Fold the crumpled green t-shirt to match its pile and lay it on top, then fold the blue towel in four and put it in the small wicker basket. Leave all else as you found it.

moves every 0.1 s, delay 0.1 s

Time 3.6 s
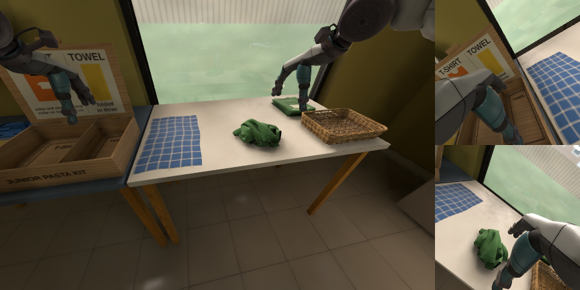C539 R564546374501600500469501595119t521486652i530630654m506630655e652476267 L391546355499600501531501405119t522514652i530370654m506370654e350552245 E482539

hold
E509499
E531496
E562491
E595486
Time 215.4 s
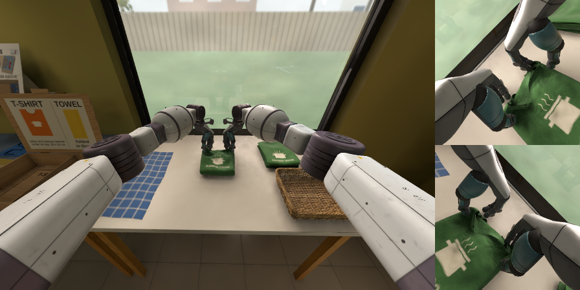C535 R521630429507594468462533587040t521528653i530588655m506589654e578559323 L483630431492594467460467414041t522473653i530411655m506411654e429562324 E500535

R506480501509496504500e532493493 L497480502510500497500t500509500i500492500m500492500e467495495
R507478499511494505500e537496490 L497479501511500496500t500511500i500490500m500490500e463495492
R510482498511492505500 L498483500511499496500t500511500i500490500m500490500
R512490498509491506500 L500492499509498497500
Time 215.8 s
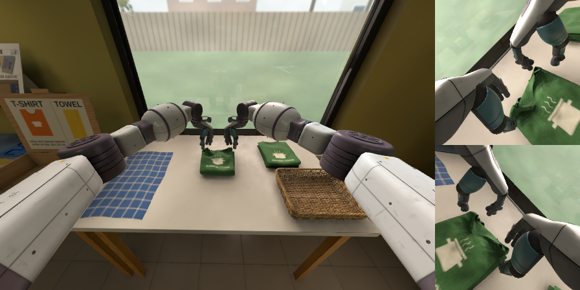C535 R523623430504598481455519587049t521524653i530593655m506593654e589557321 L482623432496598480459481411059t521482653i530402655m506402654e418561322 E500535

R513495498508490506500 L501496500508497498500
R514496497507489506500 L502498499508497498500
R514497495507488506500 L504498497508497498500
R514496493507488506500 L504498496508497498500
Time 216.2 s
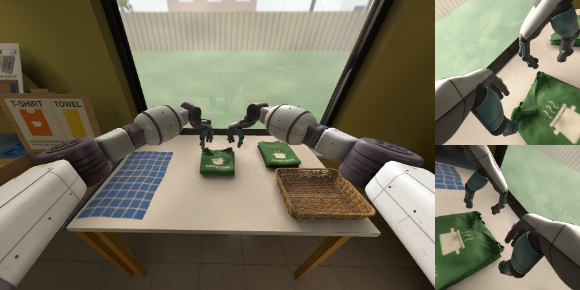C535 R528620429498600493441504580049t521523653i530593655m506593654e601560315 L483621432500600493463493407070t521487653i530397655m506397654e408562319 E500535

R515497492507489506500 L506498496508497498500
R516497492508489506500 L507499496508496498500
R517499491507489506500 L508499495508497498500
R518500489507489506500e521511484 L509500493508497498500
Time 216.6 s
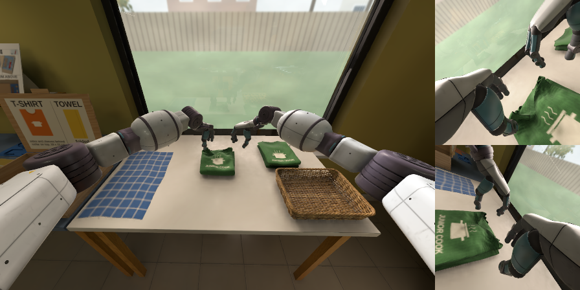C535 R535619426489599505426489567049t521523653i530593655m506593654e613568308 L486620430503600507468508406070t521487653i530397655m506397654e400565315 E500535

R518500487507489506500 L510501492507497498500
R518500486507489505500 L512500492507497498500e493506495
R516500489505491504500 L510500493506497499500e494504496
R511500492503493503500 L507500494505498499500
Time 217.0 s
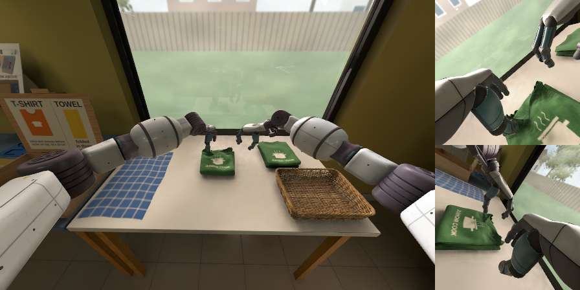C535 R542618421480597513418476553049t521523653i530593655m506593654e621572301 L491620427505598518473518406070t521487653i530397655m506397654e397567314 E500535

R506501496502496502500 L504500497
hold
hold
hold
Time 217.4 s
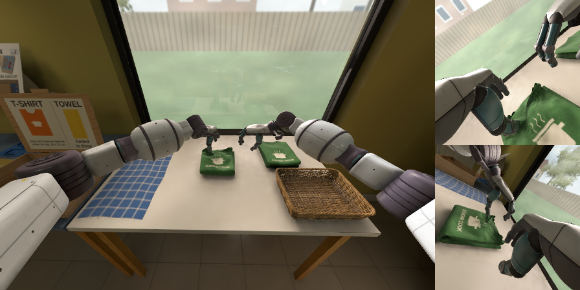C535 R544618420478596514417474549049t521523653i530593655m506593654e623574299 L492620427506598520473521406070t521487653i530397655m506397654e397568313 E500535

L500500499500502500500t500496500i500501500m500502500
L500500497499505500500t500492500i500505500m500505500
L500500496499507501500t500489500i500508500m500508500
L499501495499509501500t500488500i500511500m500510500
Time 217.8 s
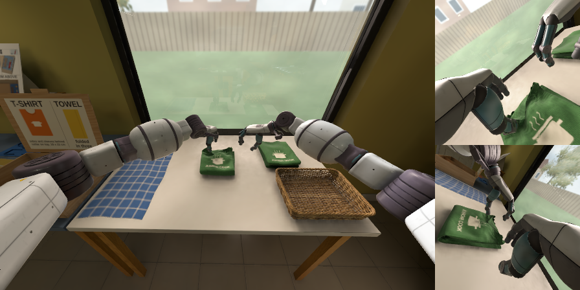C535 R544618420478597514417474549049t521523653i530593655m506593654e623574299 L492620426506598519467520408059t521481653i530401655m506402654e396568313 E500535

L500502495499510500500t500490500i500511500m500511500
L499503495498510500500t500491500i500511500m500512500
L500504496498510501500t500492500i500506500m500510500
L500504496498511501500t500498500i500506500m500505500
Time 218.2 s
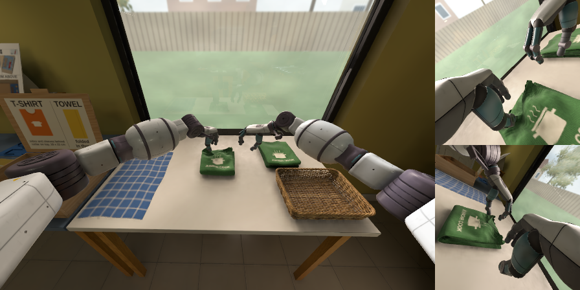C535 R544618420478597514417474549049t521523653i530593655m506593654e623574299 L492621423507598516454517413034t522469653i530414655m506415655e394566312 E500535

L501504497499511500500t500498500i500505500m500503500e498495500
L500504498499510500500i500502500m500501500
L500504498498510500500t500492498i500505498m500503499
L500506498498510500500t500498500i500501500m500501500
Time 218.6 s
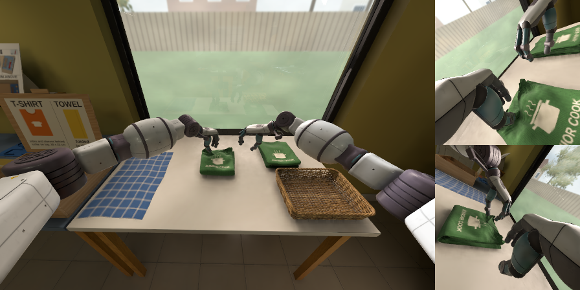C535 R544618420478597514417474549049t521523653i530593655m506593654e623574299 L492623422509599513442516420029t522468653i530418655m506418654e394565312 E500535

L501506500499508500500t500497500i500503500m500501500
L501506500499506500500t500494499i500505499m500502499
L500507500499504500500t500501500i501500500m499500500
L500509500i500497500m500499500
